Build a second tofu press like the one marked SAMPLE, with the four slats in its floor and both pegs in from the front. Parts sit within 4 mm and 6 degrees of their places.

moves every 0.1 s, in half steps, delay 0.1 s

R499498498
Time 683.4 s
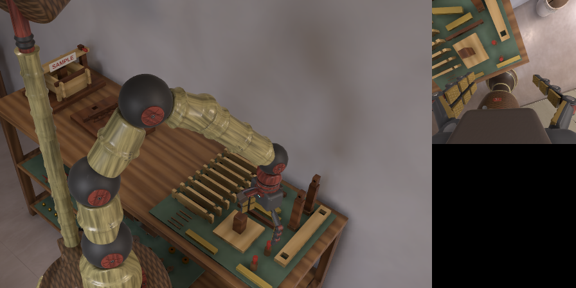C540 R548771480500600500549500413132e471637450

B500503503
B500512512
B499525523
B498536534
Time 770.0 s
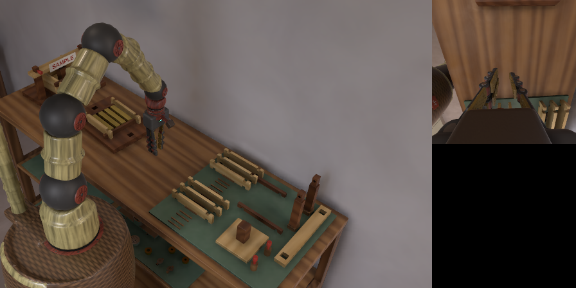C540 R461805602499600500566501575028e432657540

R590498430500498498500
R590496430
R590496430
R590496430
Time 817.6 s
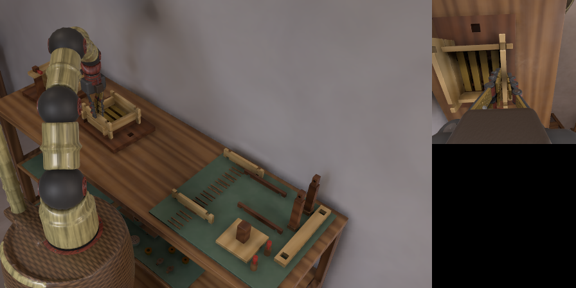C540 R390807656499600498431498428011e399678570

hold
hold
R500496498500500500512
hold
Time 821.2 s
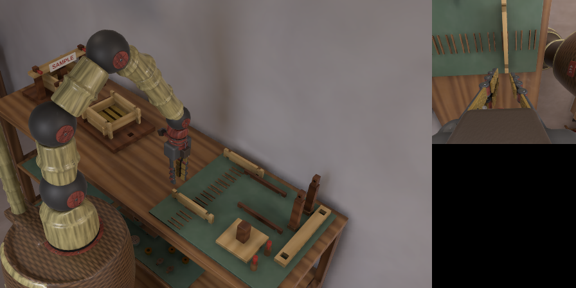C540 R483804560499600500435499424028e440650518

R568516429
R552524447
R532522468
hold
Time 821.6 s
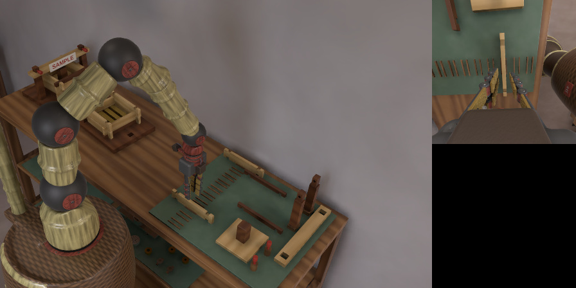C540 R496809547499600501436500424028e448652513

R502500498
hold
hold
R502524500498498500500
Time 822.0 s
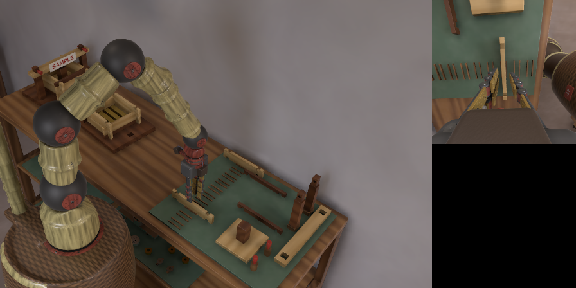C540 R496810546500600500436500423028e450653513

R504550499
R502554500
R500538500
R496520497
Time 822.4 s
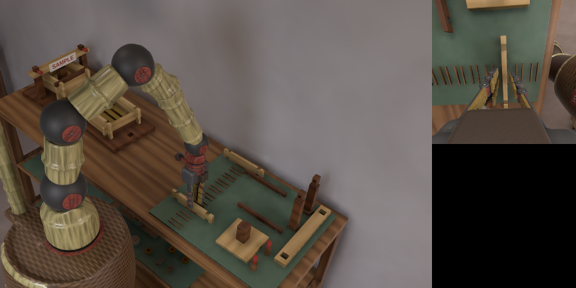C540 R497819547499600499436499423028e455658517

hold
hold
R500496500500500500479
hold
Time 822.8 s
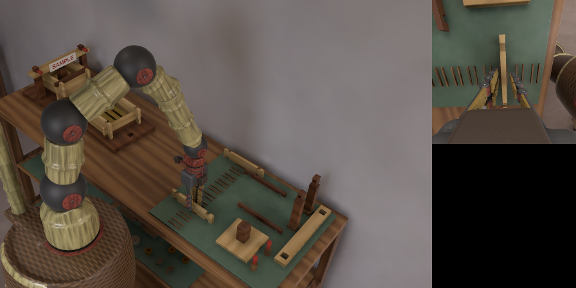C540 R497821546500600499436499423028e456660518

hold
hold
hold
hold
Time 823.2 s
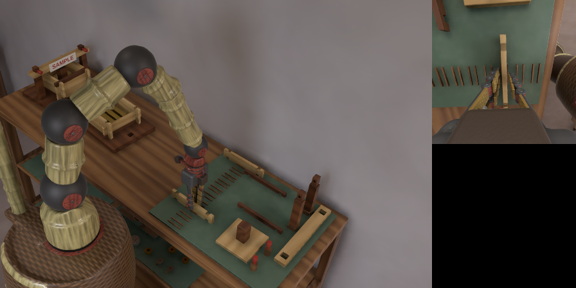C540 R497821546500600499436499423018e456660518

hold
hold
hold
hold
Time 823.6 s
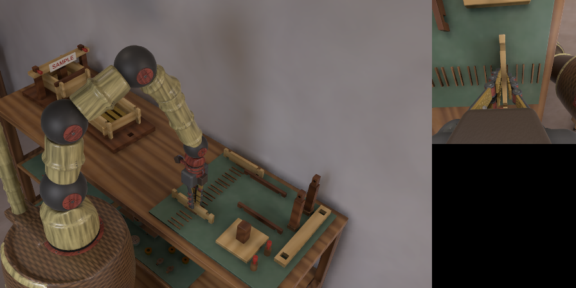C540 R497821546500600499436499423011e456660518

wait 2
R496468501
R491440509
R470432536502492498500
R447446561500484500500
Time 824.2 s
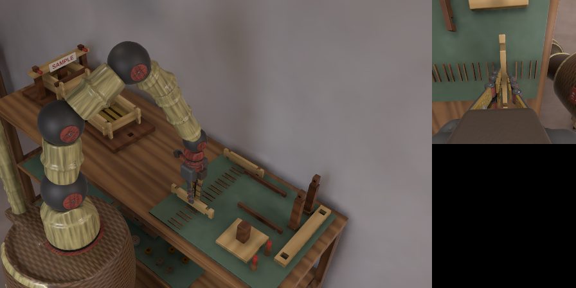C540 R496813548500600499437500423011e452656516

R437460579500478500500
R434472585500474502500
R434480587500472502500
R434482585502470504500
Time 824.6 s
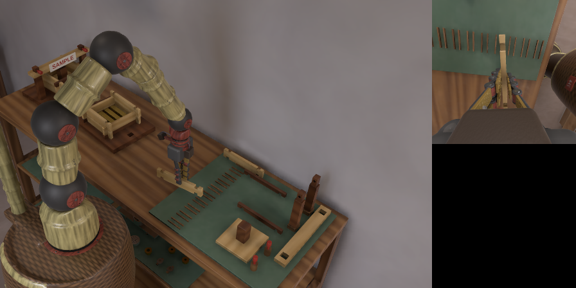C540 R482806565501600499451499413011e442652520

R432482583502470504500
R432482583502472502500
R432480585502472502500
R432482585502472502500
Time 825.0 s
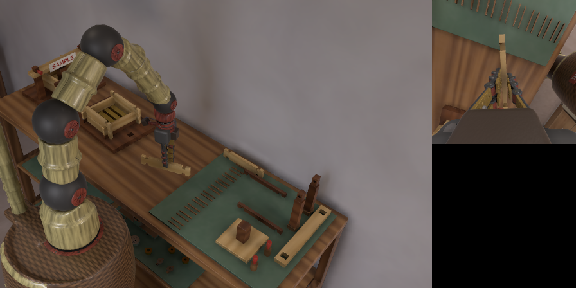C540 R468803583501600499471499404011e434651527

R434482585502472502500
R434482583500472502500
R434482585500470502500
R432482585502470502500
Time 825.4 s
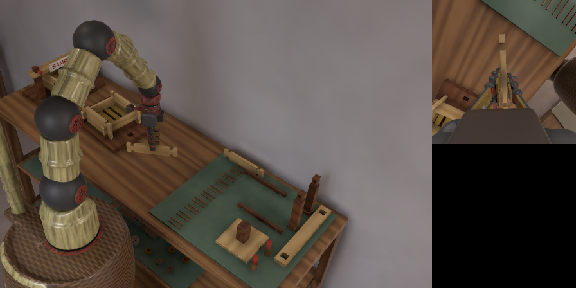C540 R454799602501600499491499400011e428653535

R432482583502472502500
R434482583502472502500
R434482583502470502500
R434482585502472502500
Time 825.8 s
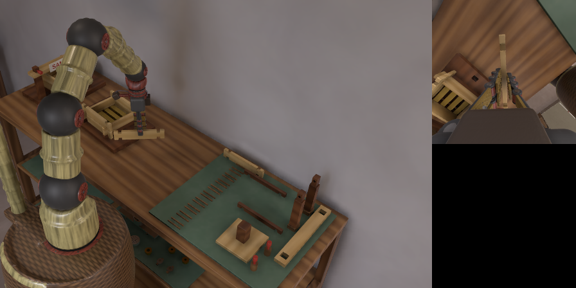C540 R440796620501600499513499401011e422656543

R432482585500472502500
R434482583500472502500
R434482583502472502500
R434480581502472502500
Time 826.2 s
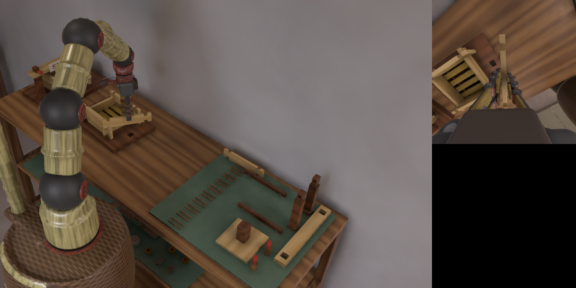C540 R425793639501600498533498406011e416661554

R434480581502472502500
R434480583502472502500
R434482583502472502500
R434482581502472500500
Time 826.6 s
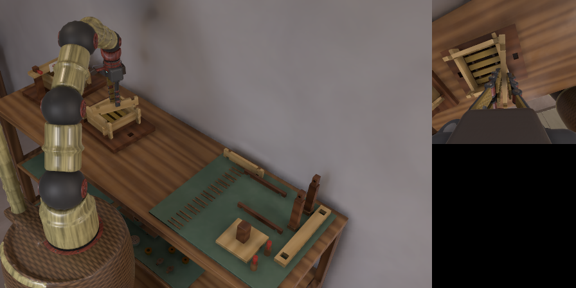C540 R411789657501600499552499415011e409669564

R436486581502472500500
R436490581502472502500
R439506576502478502500
R446520565502484502500
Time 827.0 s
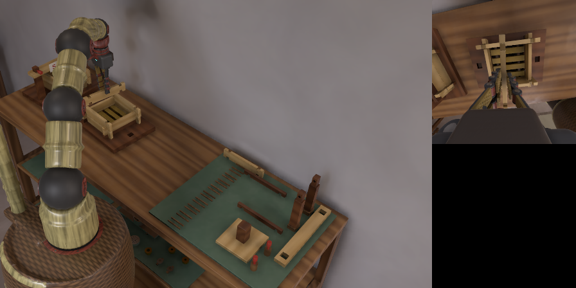C540 R397788676501600499569499427011e402681575

R463534543
R482536520
R496522502
R499504496
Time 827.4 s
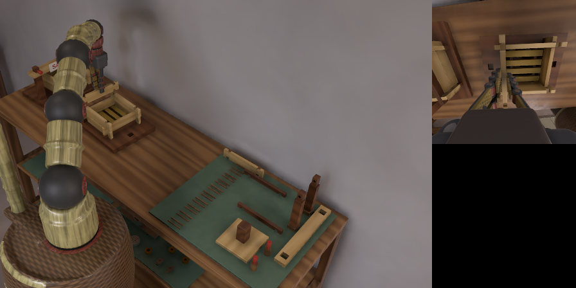C540 R390796685500600499572499431011e398695584

R501494494502500500500
hold
R500496498
hold
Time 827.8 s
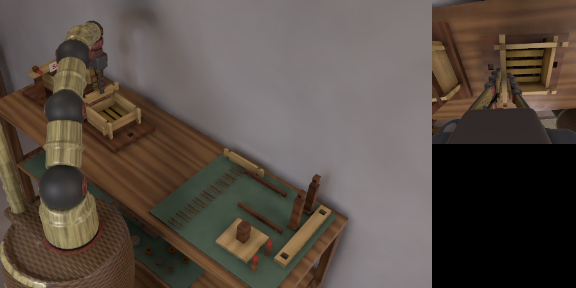C540 R390796684500600500572500431011e398695583

hold
hold
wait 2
R499502496
R499508496
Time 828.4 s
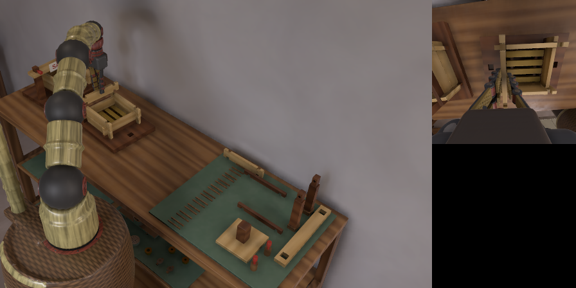C540 R390796685500600500572500431011e398695583

R499510496
R499510496
R501510496
R501512494
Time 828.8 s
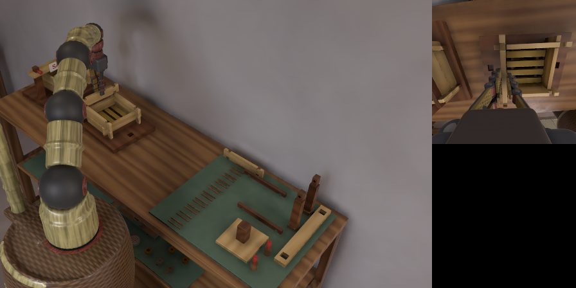C540 R390798685500600500572500431011e398696584

R501510496
R499510496
R499506496
R499504496
